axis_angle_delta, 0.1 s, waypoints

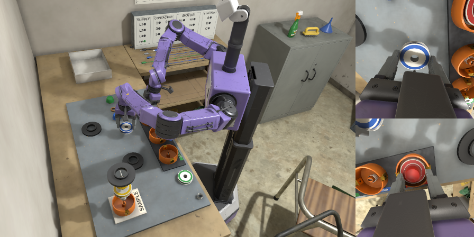R 420 45 103, 15 7 -99, 45 -89 0, 50. L 516 173 86, 1 0 -100, -100 -3 -1, 67. Base. Camera 268 1139 1078, 0 -73 -68, -99 -8 9

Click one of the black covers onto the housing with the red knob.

right position: 2.9 -3.9 0.9; rotation: -0.14 0.22 -0.97 0.9; gripper: 6.8
left position: -5.7 -0.1 1.8; rotation: -0.03 0.08 1.00 8.5; gripper: 5.8
base: 0.0 0.0 0.0
